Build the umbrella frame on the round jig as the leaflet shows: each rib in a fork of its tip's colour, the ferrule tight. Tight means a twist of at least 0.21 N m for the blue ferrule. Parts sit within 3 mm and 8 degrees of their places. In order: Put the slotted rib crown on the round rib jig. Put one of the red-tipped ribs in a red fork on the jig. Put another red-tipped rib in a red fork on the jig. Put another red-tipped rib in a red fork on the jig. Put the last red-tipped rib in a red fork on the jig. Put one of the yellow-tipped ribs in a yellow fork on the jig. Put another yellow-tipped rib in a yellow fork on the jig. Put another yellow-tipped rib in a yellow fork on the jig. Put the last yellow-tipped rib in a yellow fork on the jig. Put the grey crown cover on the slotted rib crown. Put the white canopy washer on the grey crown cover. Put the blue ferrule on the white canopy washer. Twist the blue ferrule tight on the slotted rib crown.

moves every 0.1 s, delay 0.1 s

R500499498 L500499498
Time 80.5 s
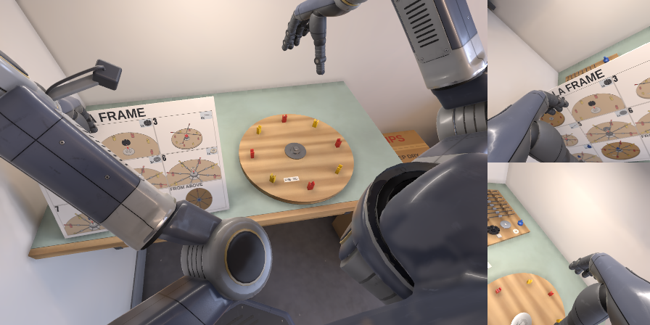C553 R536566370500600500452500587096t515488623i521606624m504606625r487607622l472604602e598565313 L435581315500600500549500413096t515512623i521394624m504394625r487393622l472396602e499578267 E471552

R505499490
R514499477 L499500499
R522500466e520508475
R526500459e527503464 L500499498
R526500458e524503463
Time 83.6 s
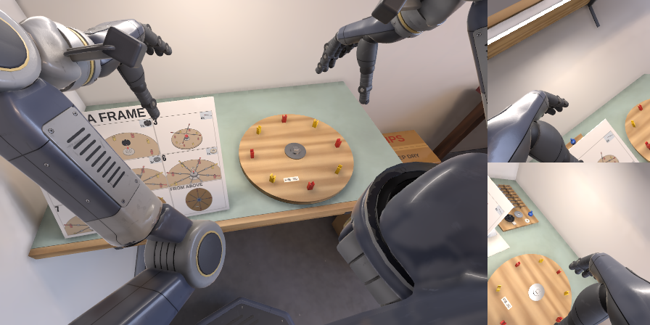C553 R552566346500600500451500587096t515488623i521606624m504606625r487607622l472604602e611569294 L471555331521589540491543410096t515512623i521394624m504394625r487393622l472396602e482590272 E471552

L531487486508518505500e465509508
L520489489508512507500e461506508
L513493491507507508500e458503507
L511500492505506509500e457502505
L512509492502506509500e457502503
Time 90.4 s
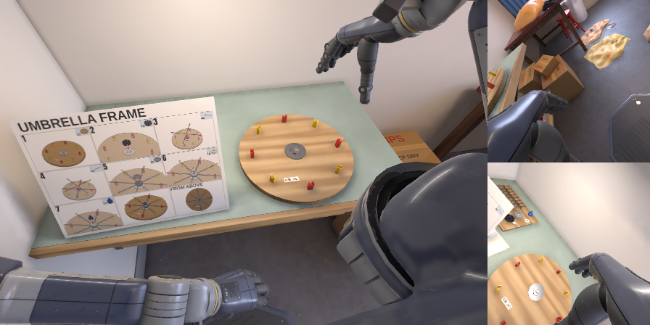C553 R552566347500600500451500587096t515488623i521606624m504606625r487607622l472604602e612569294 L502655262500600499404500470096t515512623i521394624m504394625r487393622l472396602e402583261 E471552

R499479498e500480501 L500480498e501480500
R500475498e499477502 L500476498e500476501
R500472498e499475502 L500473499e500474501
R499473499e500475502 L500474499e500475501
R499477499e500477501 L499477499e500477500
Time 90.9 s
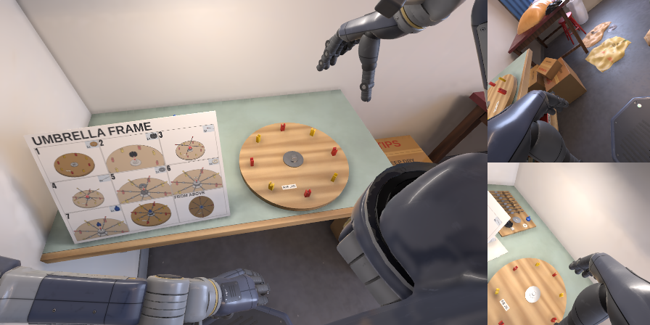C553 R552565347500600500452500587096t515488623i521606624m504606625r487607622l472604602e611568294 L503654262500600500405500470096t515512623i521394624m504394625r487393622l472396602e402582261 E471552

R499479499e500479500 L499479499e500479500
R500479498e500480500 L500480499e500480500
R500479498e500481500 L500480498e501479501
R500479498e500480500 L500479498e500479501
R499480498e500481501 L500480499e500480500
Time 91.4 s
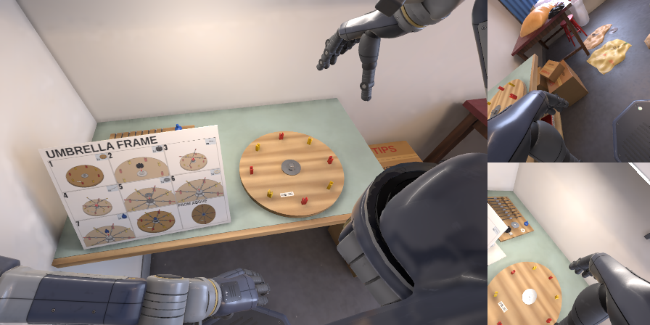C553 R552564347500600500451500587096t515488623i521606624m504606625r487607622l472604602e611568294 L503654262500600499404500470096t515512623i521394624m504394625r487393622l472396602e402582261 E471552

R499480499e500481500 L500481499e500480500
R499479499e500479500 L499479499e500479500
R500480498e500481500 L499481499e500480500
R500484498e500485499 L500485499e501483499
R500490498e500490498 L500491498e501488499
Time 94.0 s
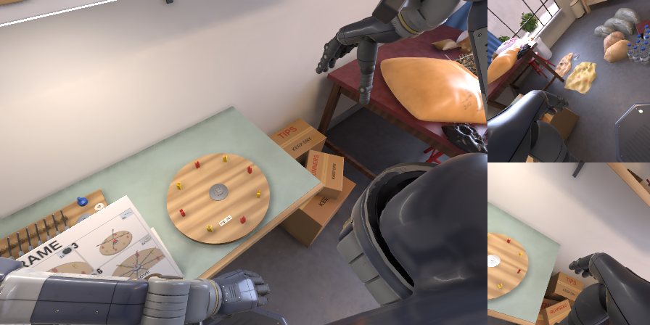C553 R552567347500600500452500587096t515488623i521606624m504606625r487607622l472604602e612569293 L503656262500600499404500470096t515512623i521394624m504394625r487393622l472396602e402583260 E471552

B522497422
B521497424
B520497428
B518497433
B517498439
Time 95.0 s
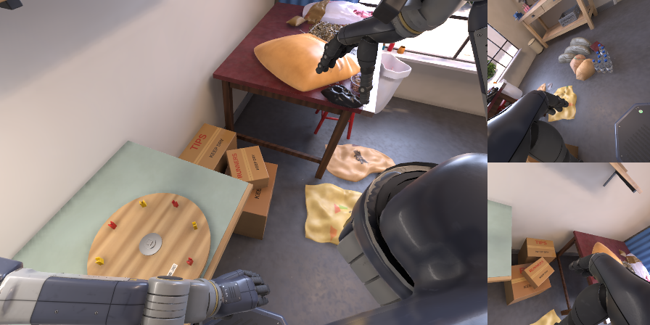C553 R552566346500600500452500587096t515488623i521606624m504606625r487607622l472604602e611569293 L503656262500600499404500470096t515512623i521394624m504394625r487393622l472396602e402584260 E471552

B504500487
hold
hold
B500500500
E511502
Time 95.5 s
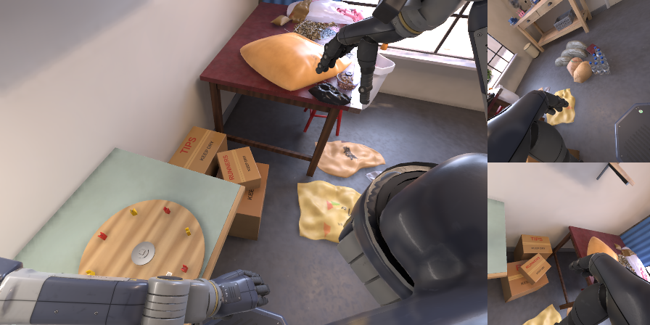C553 R552566346500600500451500587096t515488623i521606624m504606625r487607622l472604602e612569294 L503656262500600499404500470096t515512623i521394624m504394625r487393622l472396602e402584261 E471552

E535507
E569513
E601518
E624523
E633524
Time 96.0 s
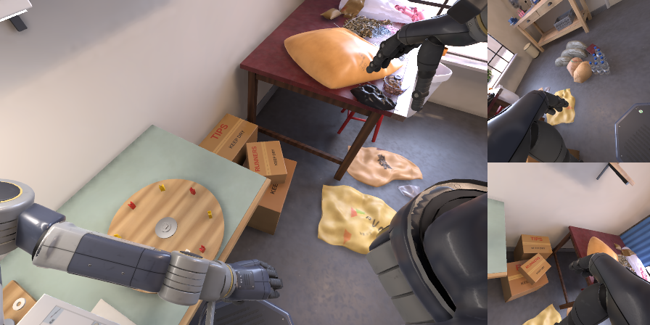C556 R579565333500600500474500596096t515488623i521606624m504606625r487607622l472604602e624568267 L511655262500600499400500494096t515512623i521394624m504394625r487393622l472396602e413582284 E485555

E628524
E608520
E577514
hold
hold
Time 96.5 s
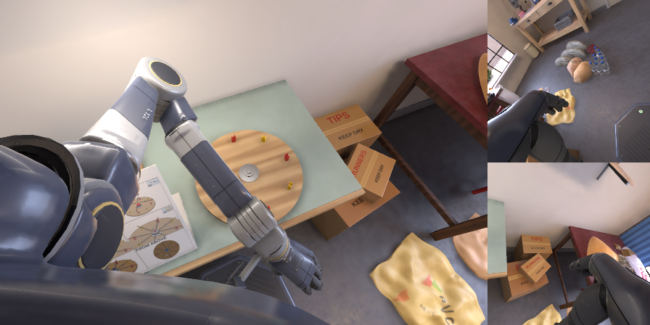C563 R628563269500600500536500593096t515488623i521606624m504606625r487607622l472604602e625566190 L531652253500600500416500554096t515512623i521394624m504394625r487393622l472396602e465580329 E521561

hold
hold
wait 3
L499500500
L503498503500498498500
L510496508499495496500e494498502
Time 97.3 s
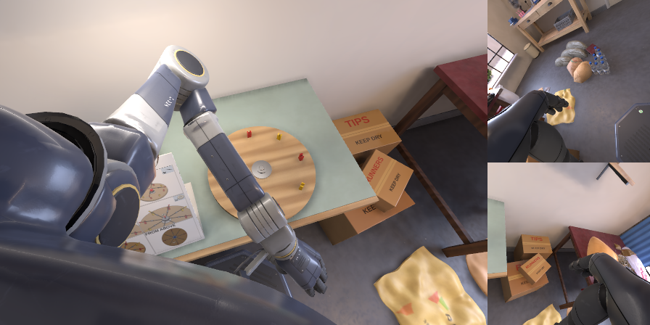C563 R630563262500600500542500591096t515488623i521606624m504606625r487607622l472604602e622565182 L532652252500600500420500560096t515512623i521394624m504394625r487393622l472396602e472580332 E525562

L517492514497492493500e490495503
L524489522497489490500e485495503
L528485529496487488500e480496503
L530480536495486486500e475495503
L529476543495486484500e470494502
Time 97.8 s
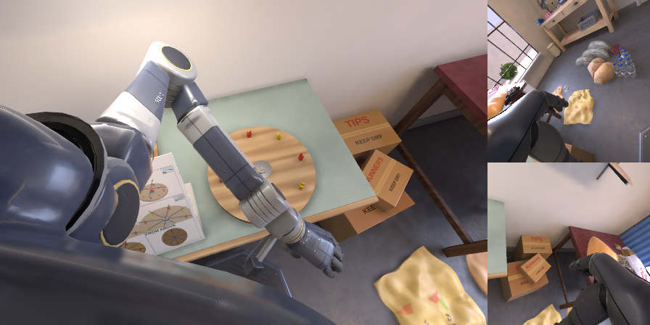C563 R630563262500600500542500591096t515488623i521606624m504606625r487607622l472604602e622565182 L544647261514599496412515545096t515512623i521394624m504394625r487393622l472396602e465578333 E525562

L525473548495486483500e467494500
L518471553495487483500e462494498
L510470556496489484500e459493496
L500473557497492486500e457493493
L489477556498494490500e457494489
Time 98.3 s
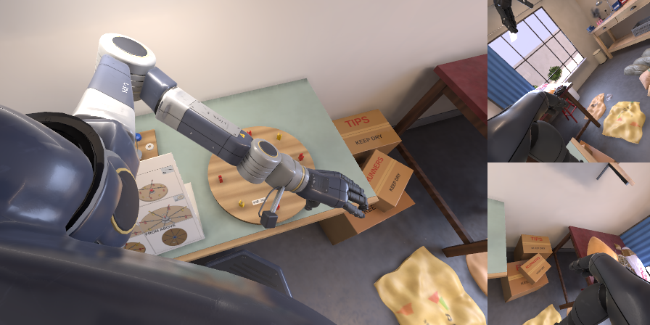C563 R630563261500600500542500591096t515488623i521606624m504606625r487607622l472604602e622565182 L557632288544589494413544521096t515512623i521394624m504394625r487393622l472396602e446574333 E525562

L478484555498495495500e457493486
L469490553499495499500e458493483
L459499551500495504500e461492481
L452506549500494509500e462492479
L445510547499493513500e466491478
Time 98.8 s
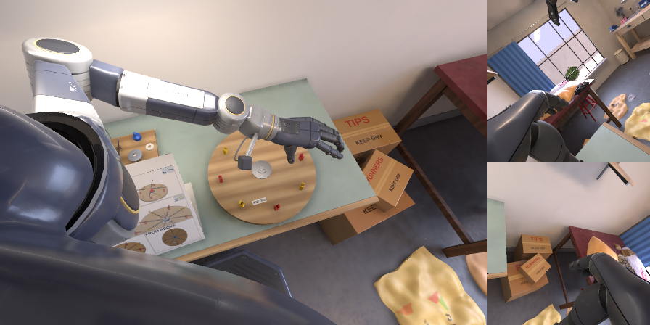C563 R630563261500600500542500591096t515488623i521606624m504606625r487607622l472604602e623565182 L542625321549587498414549510096t515512623i521394624m504394625r487393622l472396602e419569322 E525562

L440514544498491516500e469492477
L437515540498489517500e471492476
L436515535498487518500e476491478
L438513530498487517500e481493480
L443511525498487516500e484494482
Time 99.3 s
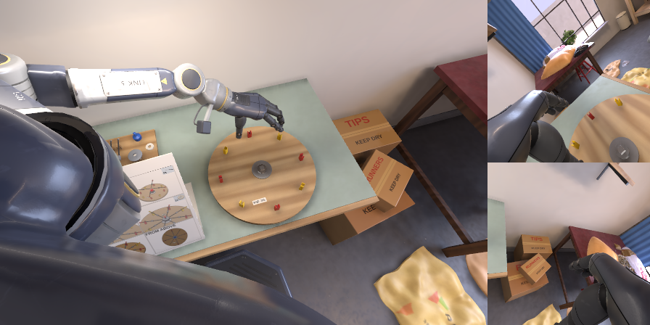C563 R630562261500600500542500591096t515488623i521606624m504606625r487607622l472604602e623565182 L511633342524597501403524493096t515512623i521394624m504394625r487393622l472396602e406566311 E525562

L450508520498488514500e488493486
L459505515498490511500e491494489
L471503509499493508500e494497492
L484502504500496504500
L494500501
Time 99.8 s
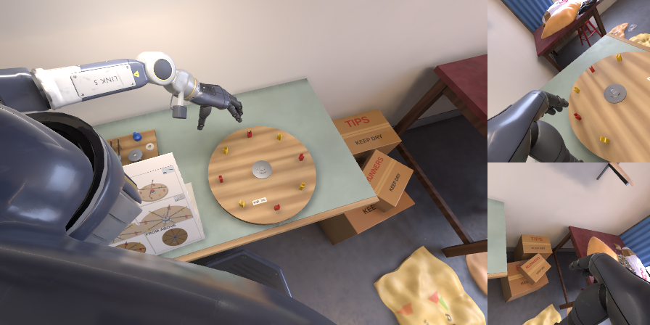C563 R630562262500600500542500591096t515488623i521606624m504606625r487607622l472604602e623565182 L484637352501600500404500472096t515512623i521394624m504394625r487393622l472396602e399564302 E525562

hold
hold
hold
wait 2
L500500498
hold
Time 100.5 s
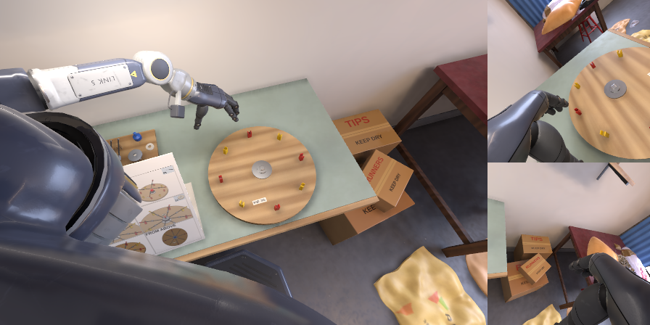C563 R630562261500600500542500591096t515488623i521606624m504606625r487607622l472604602e623565182 L484637352500600500404500471096t515512623i521394624m504394625r487393622l472396602e399563302 E525562

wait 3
Li501500500r500508501l500501501
Li502500500m501500500r500538496l502520507
Li502500500m502500500r502563471l505552498
Lr502553450l507562471
Lr502526452l505541452
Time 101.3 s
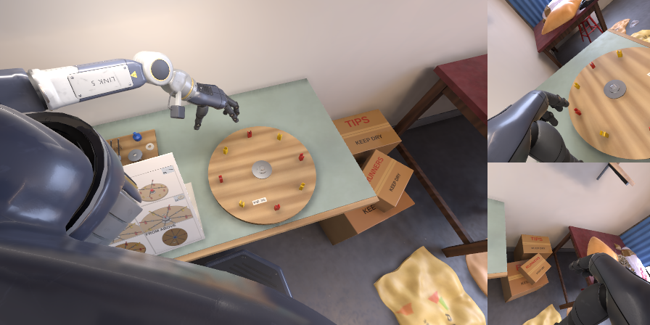C563 R630562261500600500542500591096t515488623i521606624m504606625r487607622l472604602e623565182 L484638352500600500404500471096t515512623i523394624m505394625r488447606l475435607e399563302 E525562

Lr501505473l502513464
Ll500501485
Ll501500498
L493501497500501501500t500492501i501511501m500508500r500500498l501499496
L479504492500503501500t500488501i501515501m500512500r500499499
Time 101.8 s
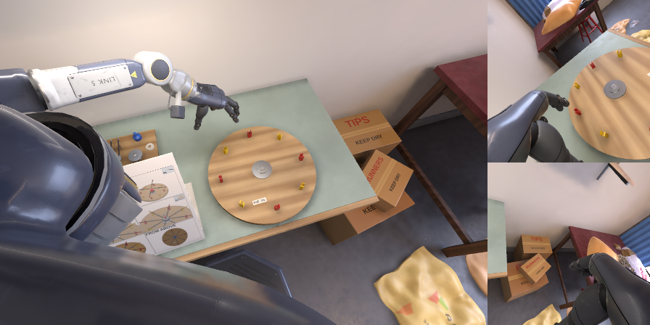C563 R630562261500600500542500591096t515488623i521606624m504606625r487607622l472604602e623565182 L484638352500600500404500471096t515512623i523394624m506394625r490460567l479462563e399563302 E525562

L465507488500507500500t500488501i500513500m500512500
L455510484500510499500t500488500i500510500m500512500l500500499
L449511482500512500500t500494500i500505500m500506500
L445512481500514500500t500494500i500504500m500505500
L444512481499516500500m500501500
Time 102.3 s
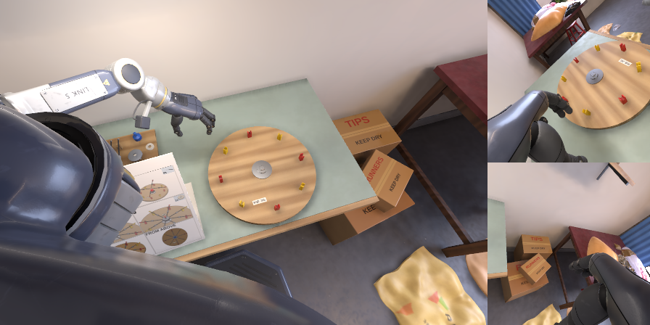C563 R630562261500600500542500591096t515488623i521606624m504606625r487607622l472604602e623565182 L462642345500600500401500488067t515495624i524414625m506411625r490460566l479461560e392569283 E525562

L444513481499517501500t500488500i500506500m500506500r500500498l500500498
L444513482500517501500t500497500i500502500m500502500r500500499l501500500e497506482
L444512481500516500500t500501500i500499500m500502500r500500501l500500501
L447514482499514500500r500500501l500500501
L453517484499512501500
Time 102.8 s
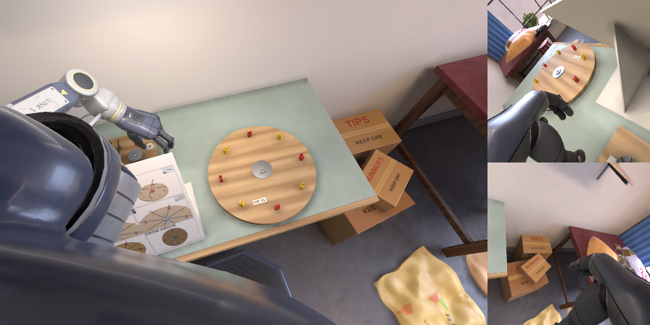C563 R630562262500600500542500591096t515488623i521606624m504606625r487607622l472604602e623565182 L434649335500600501401500515058t515489624i524417625m506415625r490460566l479461559e390572274 E525562

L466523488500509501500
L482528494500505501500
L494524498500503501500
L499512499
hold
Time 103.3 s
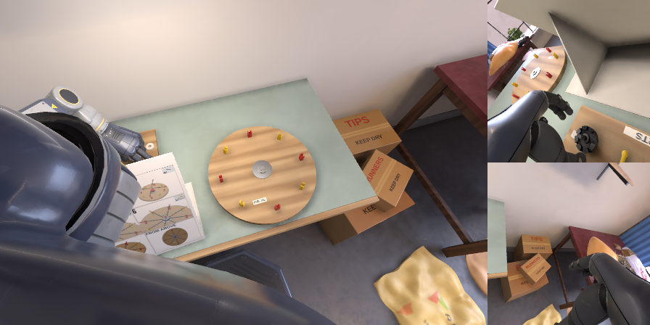C563 R630562262500600500542500591096t515488623i521606624m504606625r487607622l472604602e623565182 L420661330500600500404500529061t515492624i524415625m506415625r490460566l479461560e391576274 E525562

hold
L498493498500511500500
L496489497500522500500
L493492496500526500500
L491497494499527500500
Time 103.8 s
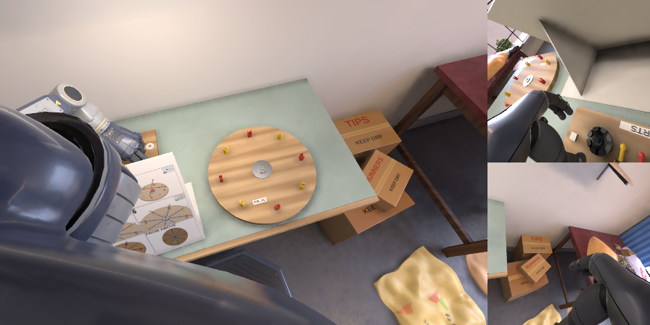C563 R630562262500600500542500591096t515488623i521606624m504606625r487607622l472604602e623565183 L419659330500600501413500549061t515492624i524415625m506415625r490460566l479461560e392573280 E525562

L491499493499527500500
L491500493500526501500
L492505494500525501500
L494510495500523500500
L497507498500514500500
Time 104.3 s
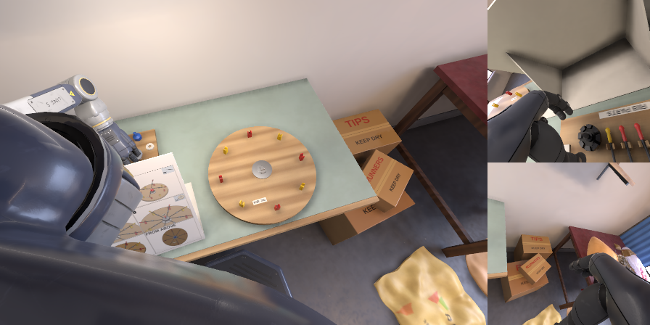C563 R630562262500600500542500591096t515488623i521606624m504606625r487607622l472604602e623565182 L414659327499600500442500582061t515492624i524415625m506415625r490460566l479461560e393571287 E525562

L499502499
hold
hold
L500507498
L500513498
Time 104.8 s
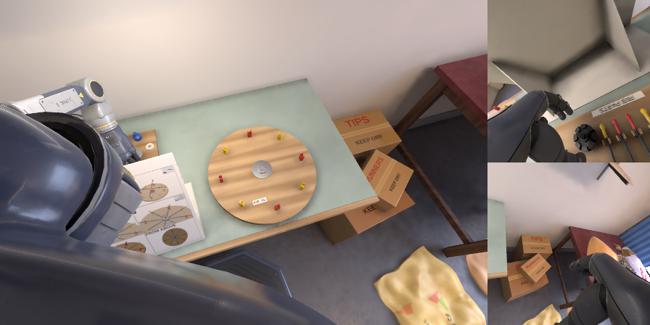C563 R630562262500600500542500591096t515488623i521606624m504606625r487607622l472604602e623565182 L413662326499600500453500588061t515492624i524415625m506415625r490460566l479461560e394572289 E525562

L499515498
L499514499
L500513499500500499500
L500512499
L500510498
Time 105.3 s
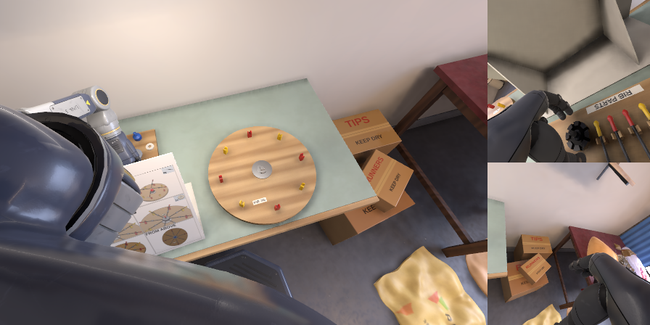C563 R630562262500600500542500591096t515488623i521606624m504606625r487607622l472604602e623565182 L413670326500600500453501588061t515492624i524415625m506415625r490460566l479461560e396577290 E525562

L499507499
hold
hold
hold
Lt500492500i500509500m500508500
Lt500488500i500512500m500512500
